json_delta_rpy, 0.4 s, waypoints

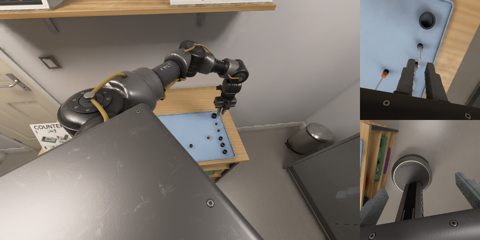R 409 -206 412, 0 0 -100, 0 -100 0, 110. L 610 301 128, -1 0 -100, 85 -53 0, 18. Base. Head 52 54. Camera 96 58 752, 37 46 -81, 78 -62 0

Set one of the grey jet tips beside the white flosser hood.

{"right": {"position": {"x": -0.1, "y": -0.1, "z": 0.0}}, "left": {"position": {"x": -0.9, "y": -2.0, "z": -80.8}, "rotation": {"roll": 0.0, "pitch": -0.1, "yaw": -0.7}}, "base": {"forward": 0.2, "left": 0.0, "turn_left": 0.0}, "head": {"pan": -0.1, "tilt": 0.0}}
